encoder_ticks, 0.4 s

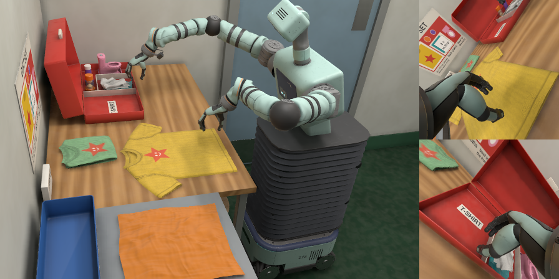R joints 109 72 -89 75 102 -63 52, 712 -334 906, -1 0 -100, 100 -5 -1, 30, tips 12 18 104, 18 61 105, 3 61 105. L joints 110 64 -83 132 84 -85 108, 485 76 871, -1 0 -100, -96 29 1, 45, tips 12 -11 104, 18 -68 105, 3 -68 105. Torso joints 121. Base. Camera 918 1317 1671, -27 -79 -55, -96 28 7
3283,2868,1030,2897,3213,1333,2638,30,12,18,104,18,61,105,3,61,105,3297,2775,1101,3549,3009,1086,3280,45,12,-11,104,18,-68,105,3,-68,105,121,0,0,2048

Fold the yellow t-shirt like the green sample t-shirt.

3302,2903,1023,3053,3160,1317,2753,34,13,16,105,18,63,105,3,63,105,3279,2832,1105,3577,3002,1101,3257,45,12,-11,104,18,-68,105,3,-68,105,121,0,0,2048
